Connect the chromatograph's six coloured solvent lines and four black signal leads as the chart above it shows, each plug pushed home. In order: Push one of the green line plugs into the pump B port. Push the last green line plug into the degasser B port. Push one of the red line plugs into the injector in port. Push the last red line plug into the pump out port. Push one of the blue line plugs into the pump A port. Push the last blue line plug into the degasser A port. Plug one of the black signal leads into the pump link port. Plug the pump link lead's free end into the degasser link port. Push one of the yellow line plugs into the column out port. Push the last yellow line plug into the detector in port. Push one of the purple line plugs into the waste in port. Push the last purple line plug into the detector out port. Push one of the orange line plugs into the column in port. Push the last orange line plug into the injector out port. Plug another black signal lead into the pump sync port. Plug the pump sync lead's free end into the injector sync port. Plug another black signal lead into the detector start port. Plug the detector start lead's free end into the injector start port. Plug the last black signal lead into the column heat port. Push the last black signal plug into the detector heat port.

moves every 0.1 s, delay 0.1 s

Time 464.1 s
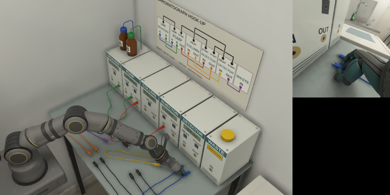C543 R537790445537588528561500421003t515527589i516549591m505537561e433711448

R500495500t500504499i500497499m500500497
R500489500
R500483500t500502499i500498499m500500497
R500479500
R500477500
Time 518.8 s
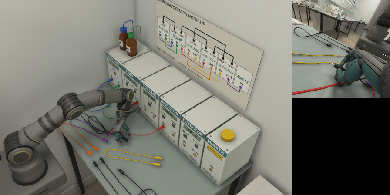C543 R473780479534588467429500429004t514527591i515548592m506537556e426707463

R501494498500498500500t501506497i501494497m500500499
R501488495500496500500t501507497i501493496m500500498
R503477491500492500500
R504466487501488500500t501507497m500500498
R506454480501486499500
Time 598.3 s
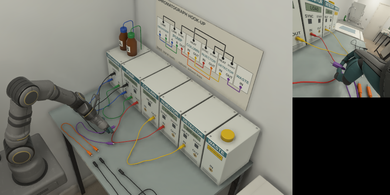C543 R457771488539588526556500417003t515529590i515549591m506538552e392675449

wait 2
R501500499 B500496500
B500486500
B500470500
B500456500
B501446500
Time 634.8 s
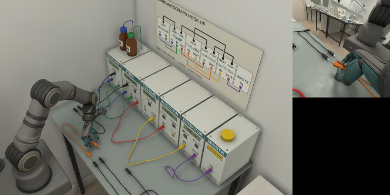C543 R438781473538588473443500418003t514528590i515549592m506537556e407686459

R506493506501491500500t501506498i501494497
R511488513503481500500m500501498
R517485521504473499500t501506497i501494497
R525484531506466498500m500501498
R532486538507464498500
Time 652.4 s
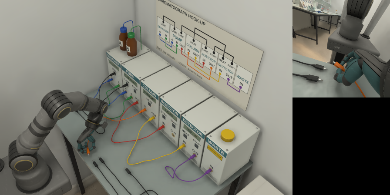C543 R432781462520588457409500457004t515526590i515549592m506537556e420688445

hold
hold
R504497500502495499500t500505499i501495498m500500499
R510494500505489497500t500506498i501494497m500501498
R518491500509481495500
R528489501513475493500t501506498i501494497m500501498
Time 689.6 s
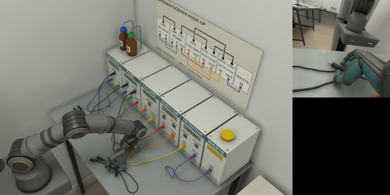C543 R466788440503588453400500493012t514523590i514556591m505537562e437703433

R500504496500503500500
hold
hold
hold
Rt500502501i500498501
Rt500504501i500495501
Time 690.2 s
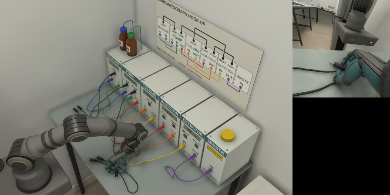C543 R466789439502588453400500496012t515523590i514556591m505537562e438704432

Ri501495500
Rt500503500i501495500
Rt500502500i501494500
Ri500499500
Rt500502500
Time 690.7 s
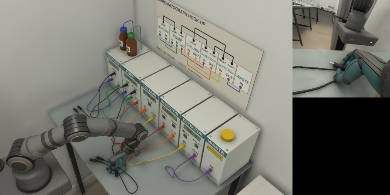C543 R466789439502588453400500496005t515526590i515550592m505537562e438704432

Rt499499500i500498499
Rt500501499i501495498m500500499
Rt500504498i501492497m500500497
R501500500t500506497i501492496
R501497500t500506498m500500497
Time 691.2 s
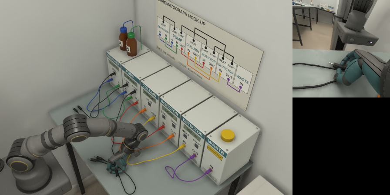C543 R466789439502588453400500496003t515526590i515548591m505537560e438704432

R500493500i501494497m500500497
R500487500t500503500i501496499
R500482500t500502499i501497499m500500497
R500478500
R500478500
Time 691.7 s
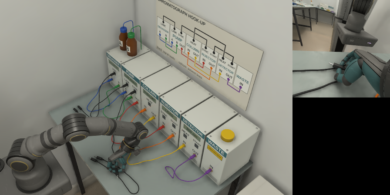C543 R466786439502588453400500496004t515526590i516548592m505537556e436701431

R500483500t500503499
hold
hold
hold
hold
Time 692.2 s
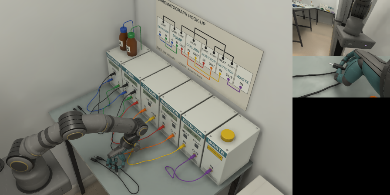C543 R466781439502588453400500496004t515526590i516548592m505537556e435699431

hold
R502497502501496499500t500505498i500494497
R505494505502490498500t501506498m500501499
R509490510504480496500t501507498i501493497m500501498
R514487515506472493500
R520483521507467491500m500500498
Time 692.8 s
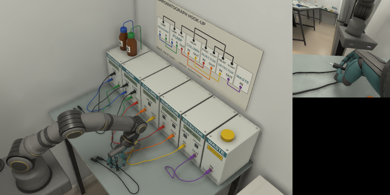C543 R468779441510589456401503484003t515527590i515547592m505538554e433697432

R525481526508464490500m500500499
R528480530508463490500
R530480532508462490500
R531481534507462491500
R532482534506462492500
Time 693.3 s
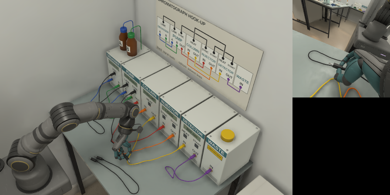C543 R478772452537590477420518442003t515527590i516547592m505538553e427691435

R533482534504463493500t501508496i502492495
R533483534503463493500t501509496i502491495
R534483534501463494500t501511495i502489494
R533484534500463494500t501512494i500488493
R534484534498463494500t502513493i501488492
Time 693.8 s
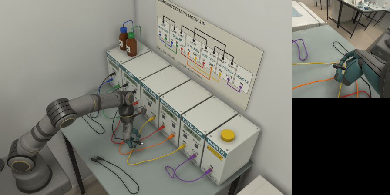C543 R491766466550587503459527413003t515527590i516546592m505538553e426690438

R534485535496464494500t502514493i503487492
R534486535494464494500
R534488535492464494500t501514493
R532492532489464495500
R528497527486464496500
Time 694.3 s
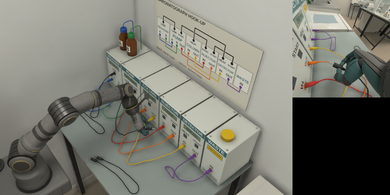C543 R504760480549584522506522403003t515527590i516546592m505538553e427692441

R523500521484466497500
R519501516484469498500
R514501511487476499500
R510500507491484499500
Rt501510496i502491495
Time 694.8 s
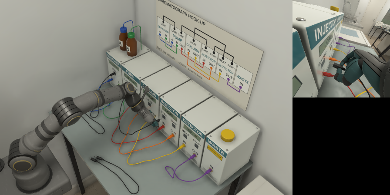C543 R511760488542587524545503411003t515527590i516546592m505538553e429695443

Rt500506498i501494497m500500499
hold
hold
Rt501507497
hold
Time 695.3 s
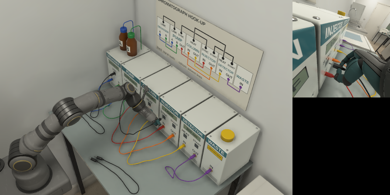C543 R512760489541588524550500413003t514527591i515547592m505538552e429695443

hold
R501499499500498501500
R502499499500497501500
R503499500
R504499501
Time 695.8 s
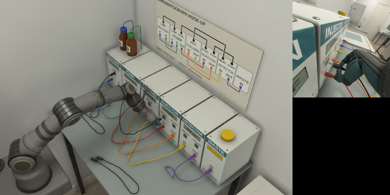C543 R512760489541588525551500414003t515527591i515547592m505538552e429695443

R504500502
R504500502
R503500502
R503499502
hold
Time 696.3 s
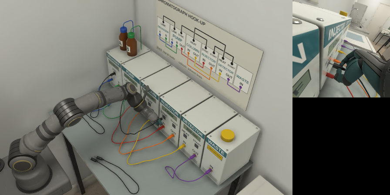C543 R514760490540588525552501415003t515527591i515547592m505538552e430696443

hold
R501500500
hold
hold
R501500500501498497500t501509496i502491495m500500501
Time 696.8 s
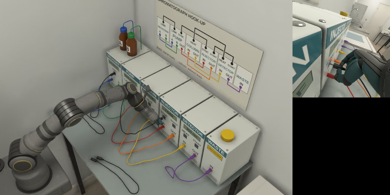C543 R514760490540588525552501415003t514527591i515547592m505538552e430696444

R500499501502496495500t501510495
R500499501503496494500i502491494
R500499502503496494500t502511495i501490493
Rt502512494i501488492
R501499503t502514493i500486491
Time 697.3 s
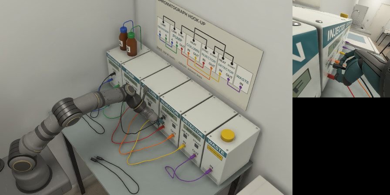C543 R514760490544585529555500417003t514527590i517547592m505538553e428694442

R502499503t503516491i503485490
R503500503t502515493i503487492
R504500505t503516491i503485490
R505500505t503518490i504484489
R505500506t503520488i504482487
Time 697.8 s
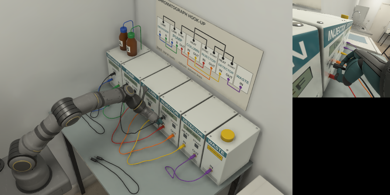C543 R515759491545584530556499417002t514527590i516546591m505538553e429695443

R505500506
R505499506
R506500507t504519489
R507500508
R507500508
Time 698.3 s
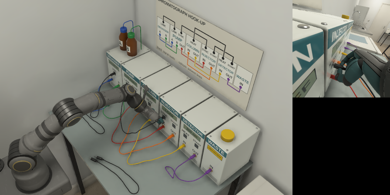C543 R516759492545584530556499417002t513528590i516547591m505538553e429696444

hold
hold
R502499503
R500499501
R499499499
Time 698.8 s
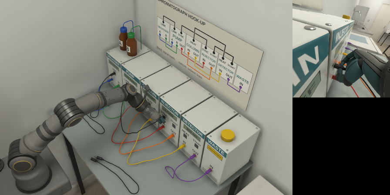C543 R517760493545584530556499417002t512528590i515547592m505538553e430697444

R498499498
R498499498
hold
hold
R499499499
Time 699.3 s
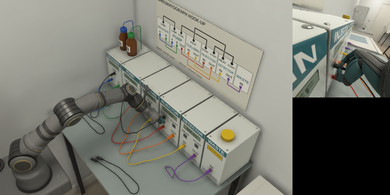C543 R516760492545584530556499417002t514528590i516547592m505538553e429696443

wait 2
R499499499500500501500t502510495i502490494
R499499499499500503500t499500500i500499500
R499499499498500504500t500499500i500501500
R500499499497500504500t500499500i500501500
R499498499498500504500t500498499i500502499
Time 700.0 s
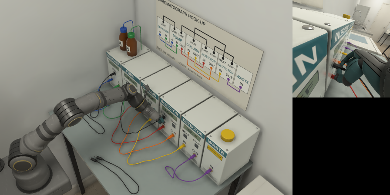C543 R516760492542586528556500417005t514526591i515549592m505538553e430696444

R498496498498500503500t500497499i500502499
R495494496498500503500t499493500i499508499m500499503
R493492495t500496500m500499506
R494493496499500502500t500499500m500499506
Rt501502500i500502500m500500505
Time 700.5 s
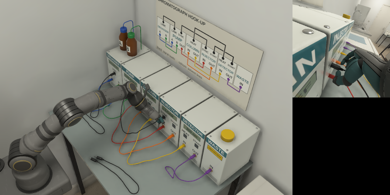C543 R514758491539588526556500417014t514520590i514556591m505536558e429695443

Rm500500504
hold
Rm500500502
hold
R500499499t500501500i500499500
R498499498t500503499i500497499
R495498496499499500500t500501500i500499500
R490497492495495499500t500504499i500496499m500500499
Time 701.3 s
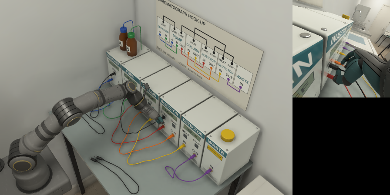C543 R514757490539588526556500417010t515524590i515555591m505536562e428694442

R485495489490490499500t500500501i500500501m500500501
R479494485484484498500
R475493482479479498500m500500501
R471494480475475498500t500499500
R469494479473473498500
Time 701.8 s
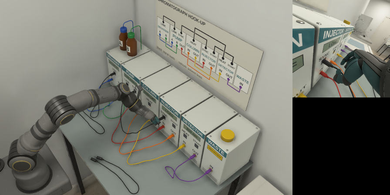C543 R507755485537591518569485429009t515524591i515555592m505536563e421686438

R468495479473474499500
R468496479474475499500
R467497480475475499500
R467498480475475500500
R467498481475475500500
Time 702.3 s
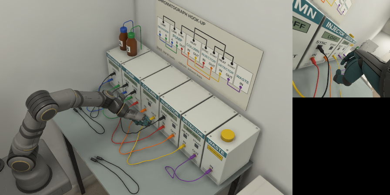C543 R495753477538593499587464466009t515524590i515555592m505536563e407677434

R467499481475474501500
R467499483475474501500
R468499483475473502500
R469498485476473502500
R471496486477472503500
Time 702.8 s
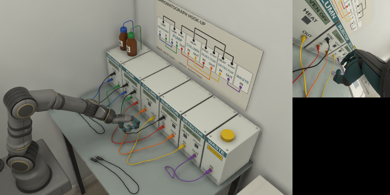C543 R482753469541589482591460511009t515524590i515555592m505536563e390672432

R474495487478472504500
R477494487479471505500
R479496488480471508500e456503503
R480497489483471510500e458506511
R482503490487474513500e464509526
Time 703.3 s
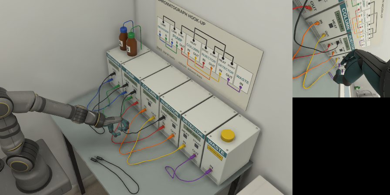C543 R473751464545585473580474554009t515524590i515555592m505536563e372672432

R482509490491477515500e475509530
R481519488494481519500
R478530486498483524500
R476538486502485528500
R475546486506488531500
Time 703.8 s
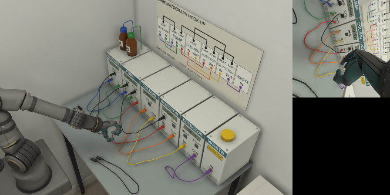C543 R465756460533591476564497577009t515524590i515555592m505536563e369674439

R476550488510490533500
R479551489513493534500
R483548491517494533500
R487541493520495532500
R490534495522494531500
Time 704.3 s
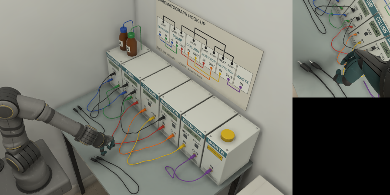C543 R455775456494599492552510585009t515524590i515555592m505536563e394673425

R494526496523494528500e564529447
R496520497522493524500e553532454
R498514498518495517500
R499509498513496511500
hold
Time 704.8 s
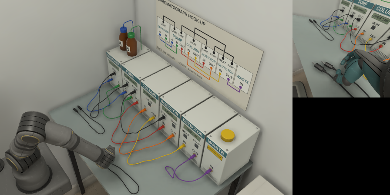C543 R452784455461591516543502590009t515524590i515555592m505536563e414683409

R500502500
hold
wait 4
R501500501
hold
hold
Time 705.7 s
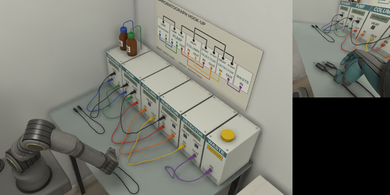C543 R452785455458589519541500591009t515524590i515555592m505536563e415684408

R500500501
hold
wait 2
R496502503500500501500
R491506505
R487510507
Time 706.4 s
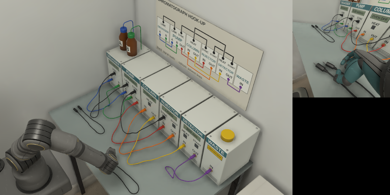C543 R451785456458588519541500591009t515524590i515555592m505536563e415684408

R485512508
R488511507
R491508505500499500500
R495505503
hold
